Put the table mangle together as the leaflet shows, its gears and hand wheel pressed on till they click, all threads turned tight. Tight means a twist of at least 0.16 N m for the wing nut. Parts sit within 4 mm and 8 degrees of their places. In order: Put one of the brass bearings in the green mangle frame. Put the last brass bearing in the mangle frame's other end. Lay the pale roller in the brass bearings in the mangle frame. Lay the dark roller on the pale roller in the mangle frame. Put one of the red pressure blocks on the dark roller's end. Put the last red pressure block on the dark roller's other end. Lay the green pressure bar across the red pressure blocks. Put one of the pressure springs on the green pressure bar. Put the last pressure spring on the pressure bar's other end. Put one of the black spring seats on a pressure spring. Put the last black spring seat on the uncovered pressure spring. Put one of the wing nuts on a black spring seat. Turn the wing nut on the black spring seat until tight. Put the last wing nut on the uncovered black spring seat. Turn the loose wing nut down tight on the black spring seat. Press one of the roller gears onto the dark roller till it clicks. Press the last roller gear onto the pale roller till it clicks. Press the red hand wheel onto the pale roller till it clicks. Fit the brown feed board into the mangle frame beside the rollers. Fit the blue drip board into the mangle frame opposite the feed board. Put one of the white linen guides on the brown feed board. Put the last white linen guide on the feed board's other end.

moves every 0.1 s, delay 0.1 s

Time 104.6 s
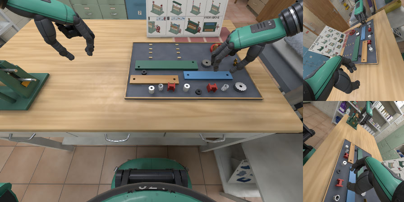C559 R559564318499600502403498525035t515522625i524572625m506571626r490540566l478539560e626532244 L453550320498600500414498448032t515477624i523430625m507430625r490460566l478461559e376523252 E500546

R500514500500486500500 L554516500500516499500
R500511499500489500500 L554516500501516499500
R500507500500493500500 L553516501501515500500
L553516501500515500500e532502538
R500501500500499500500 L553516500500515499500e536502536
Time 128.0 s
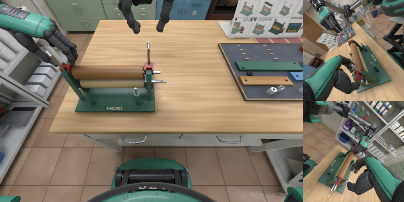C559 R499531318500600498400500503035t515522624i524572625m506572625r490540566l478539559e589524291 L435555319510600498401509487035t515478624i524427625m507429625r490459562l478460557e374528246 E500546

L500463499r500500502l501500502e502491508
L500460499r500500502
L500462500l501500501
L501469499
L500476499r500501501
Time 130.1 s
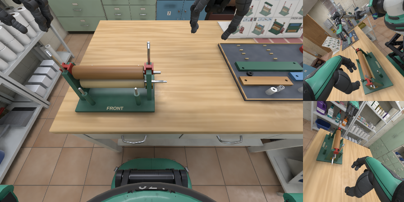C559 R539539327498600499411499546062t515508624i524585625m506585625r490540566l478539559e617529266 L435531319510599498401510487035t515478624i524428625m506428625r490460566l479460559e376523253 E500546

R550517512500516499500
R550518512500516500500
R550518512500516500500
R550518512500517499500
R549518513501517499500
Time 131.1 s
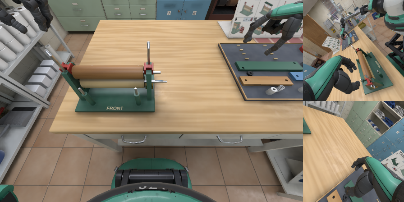C559 R595558340498600500456499590062t515508624i524585625m506585625r490540566l478539559e627529240 L435531319510599498401510487035t515478624i524428625m506428625r490460566l479460559e376523253 E500546

R550518513501516499500
R550518513501517499500
R548517512500516500500
R545516511500515500500
R540514510500514499500
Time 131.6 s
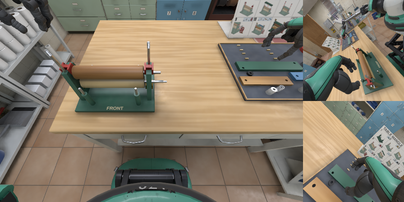C559 R621568346499600501484499599062t515508624i524585625m506585625r490540566l478539559e627530239 L435531319510599498401510487035t515478624i524428625m506428625r490460566l479460559e376523253 E500546

R531511508501511499500
R520508506501507499500e499500504
R510504503e500498503
hold
hold
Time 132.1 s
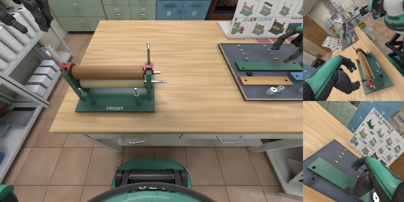C559 R635573350500600502501498600062t515508624i524585625m506585625r490540566l478539559e627531242 L435531319510599498401510487035t515478624i524428625m506428625r490460566l479460559e376523253 E500546

R500498500500501500500
hold
R500499500500500500500
hold
hold
R501512499
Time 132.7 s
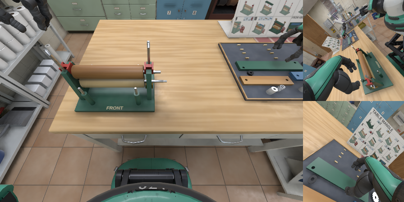C559 R636573350500600501501499600062t515508624i524585625m506585625r490540566l478539559e627530242 L435531319510599498401510487035t515478624i524428625m506428625r490460566l479460559e376523253 E500546

R502524499499499500500
R502528499
R500525500
R500523500500500499500
R500519500
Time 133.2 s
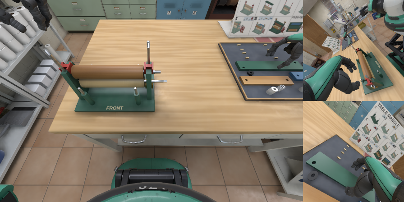C559 R636583349500600500501500600062t515508624i524585625m506585625r490540566l478539559e626532242 L435531319510599498401510487035t515478624i524428625m506428625r490460566l479460559e376523252 E500546

R500511500
hold
hold
hold
Rt500506500i500495500m500495500
hold
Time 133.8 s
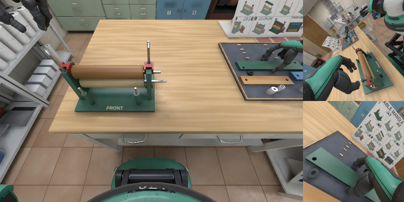C559 R636588349501600500500500600062t515508624i524585625m506585625r490540566l478539559e626533242 L435531319510599498401510487035t515478624i524428625m506428625r490460566l479460559e376523253 E500546

Rt500506500i500495500
Rt499500500i500495500m500495500
R500500500t500499500i500495500m500495500
Ri500495500
Ri500495500m500496500
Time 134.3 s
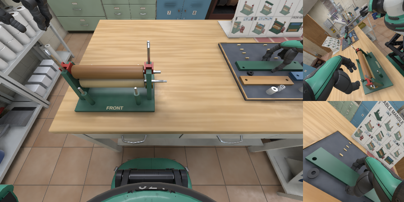C559 R636588350501600500500500600051t515511624i524576625m506576625r490540566l478539559e626533242 L435531319510599498401510487035t515478624i524428625m506428625r490460566l479460559e376523253 E500546

Rt500508500i499497500m500498500
Rt501522497i499491498m500492498r500500497l500500498
Rt502536492i498485496m500486495l501500497
R500494499t503538490i498482496m499483494r500500497 L498500499500498501500
R500482500t503538489i498480495m499481494r500500497l501501498 L493499497500493501500
R499467500r500500497l501501498 L488498493500488501500
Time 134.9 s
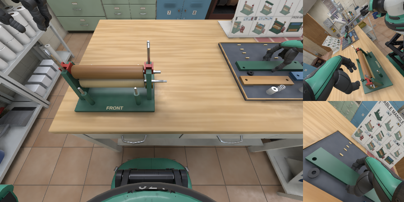C559 R636588349501600500500500600046t515514624i524575625m506575625r490540563l479539556e626533242 L434531319509600498402509485035t515478624i524428625m506428625r490460566l479460559e376523252 E500546

R497455498r500500497l500500498 L484497490501484500500
R486452496r500500497l500500498 L481497490501482501500
R470459493 L481497490500482501500
R457469491r500501497l500501498 L481497490500482501500
R451475490 L481497491500481501500
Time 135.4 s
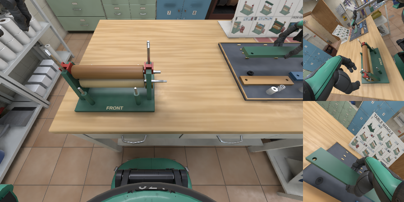C559 R628568348501600501501499600046t515514624i524575625m506575625r490540559l479540553e627530240 L425530314508600501410507456035t515478624i524428625m506428625r490460566l479460559e372523240 E500546

R449476489 L481497490500481501500
R449476489r499501499l500501499 L481497490499481501500
R449477489 L481498490499481501500
R449477490 L481497491500482501500
R449477490r500501499l500500499e497498514 L481497491500482501500
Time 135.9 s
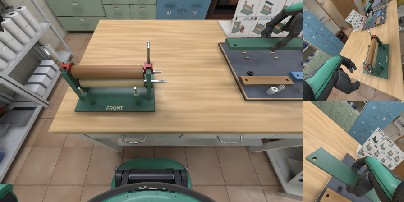C559 R601556343501600501501499600046t515514624i524575625m506575625r490541557l478542552e627528239 L415528310505600502430505428035t515478624i524428625m506428625r490460566l479460559e371523226 E500546

R449476489 L481497491499481501500
R449476489 L481497490499481501500e501504483
R449477489 L481498490499481501500
R450478490 L482497491499482501500
R449478490 L482498491499482501500
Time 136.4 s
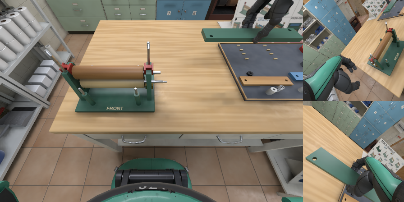C559 R574545338501600501501499600046t515514624i524575625m506575625r490542556l478542551e624528250 L405527305503600503459504409035t515478624i524428625m506428625r490460566l479460559e372525216 E500546

R449478489 L481497491499481501500
R448480489e480492536 L481497491499481501500
R448483489 L481497490499481501500
R447486489 L481497490499481501500
R446488489 L482497491499482501500
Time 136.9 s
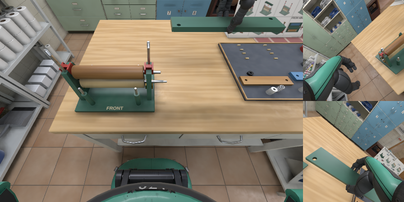C559 R547535333501600501501499600046t515514624i524575625m506575625r490542556l478542551e615525268 L395526300501600501492501400035t515478624i524428625m506428625r490460566l479460559e373525209 E500546

R445491489 L484498492499484500500
R445494488e466483529 L487498494499487500500
R445496488500499500500e467472522 L490498495499490501500
R446497489e467467517 L493499496500494501500
R446497488e463468515
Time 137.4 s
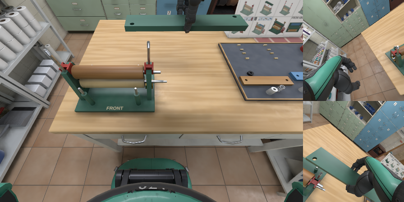C559 R518532327501600501500499600046t515514624i524575625m506575625r490542556l478542551e597517285 L388525297500600500516500401035t515478624i524428625m506428625r490460566l479460559e374525206 E500546

R446497488500500501500e459475515
R445497488e455474512
R445499489e454476508
R446497489e453480506
R448497489e453481502
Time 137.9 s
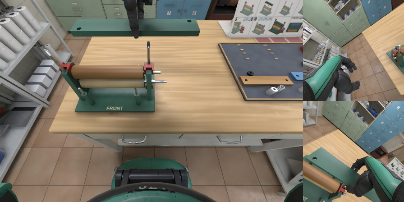C559 R489532322501600501500499600046t515514624i524575625m506575625r490542556l478542551e575503292 L388525297499600500517500401035t515478624i524428625m506428625r490460566l479460559e374525205 E500546

R452498489e457482498
R461497491e464486496
R471498494e473495498
R483498497e483496498 L501498500
R493498498e493498499
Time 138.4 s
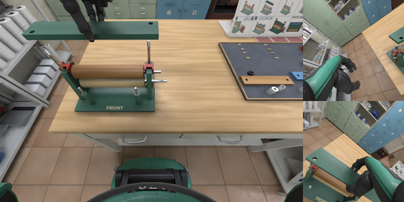C559 R468531317501600501500499600046t515514624i524575625m506575625r490542556l478542551e554495291 L388525297500600500517500401035t515478624i524428625m506428625r490460566l479460559e374525205 E500546

hold
hold
hold
hold
R501505500
R502511500499500500500
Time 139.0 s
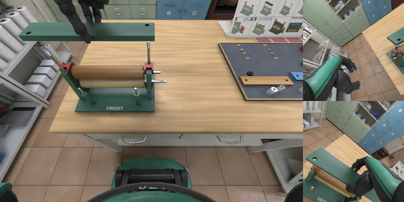C559 R467532317500600501500499600046t515514624i524575625m506575625r490542556l478542551e552495291 L388525297500600500517500401035t515478624i524428625m506428625r490460566l479460559e374525205 E500546

R502512500
R501509500499500500500
R501504500
hold
R500498499
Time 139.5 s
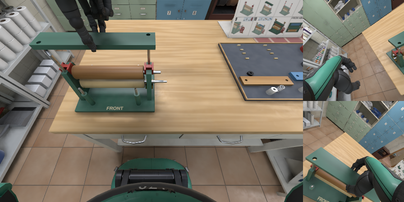C559 R468537318500600500500500600046t515514624i524575625m506575625r490542556l478542551e553498293 L388525297500600500517500401035t515478624i524428625m506428625r490460566l479460559e374525205 E500546

hold
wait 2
R500502499
R500505499
R500507500
R500505500
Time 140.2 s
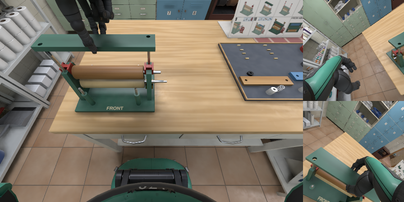C559 R468538317500600500500500600046t515514624i524575625m506575625r490542556l478542551e553499293 L388525297500600500517500401035t515478624i524428625m506428625r490460566l479460559e374525205 E500546

hold
R501499499
hold
hold
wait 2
R500504500
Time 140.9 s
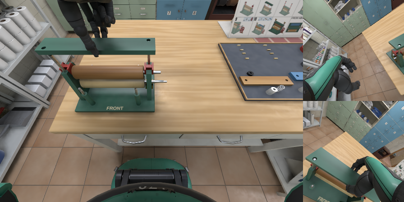C559 R468540318500600500500500600046t515514624i524575625m506575625r490542556l478542551e553499293 L388525297500600500517500401035t515478624i524428625m506428625r490460566l479460559e374525205 E500546

R500509500
R500512499
R500512499
R501512500
R501512500e500502501
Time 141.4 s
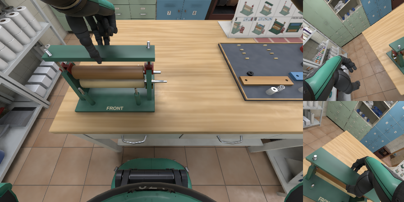C559 R468546317500600500500500600046t515514624i524575625m506575625r490542556l478542551e553502294 L388525297500600500517500401035t515478624i524428625m506428625r490460566l479460559e374525205 E500546

R500512500t502537489r500501500
R500512499
R500511499
R500510500
R501506500
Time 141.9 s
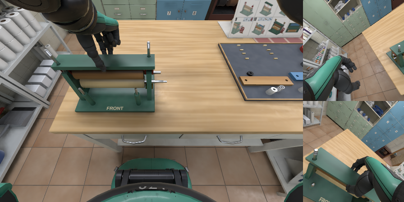C559 R468553318500600500500500600046t515514624i524575625m506575625r490543556l478542551e554504295 L388525297500600500517500401035t515478624i524428625m506428625r490460566l479460559e374525205 E500546

hold
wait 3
R500500499t501529493i499485497m500485495
Rt500510499i500495499m500495499
Rt500499500i500501500m500501500
Rt500499500
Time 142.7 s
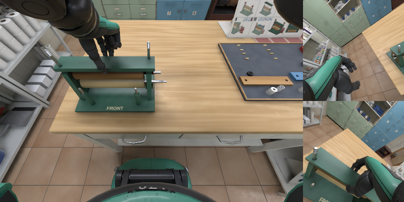C559 R468555318500600500500500600047t515514624i524575625m506575625r490543556l478542551e554505295 L388525297499600500517500401035t515478624i524428625m506428625r490460566l479460559e374525205 E500546

R500500500t500499500i500502500m500502500
Rt500499500i500502500m500502500
Rt500495500i500506500m500506500r500499501l500499501
Ri500507500m500507500r500498504
Rt500498500i500505500m500505500l501498505
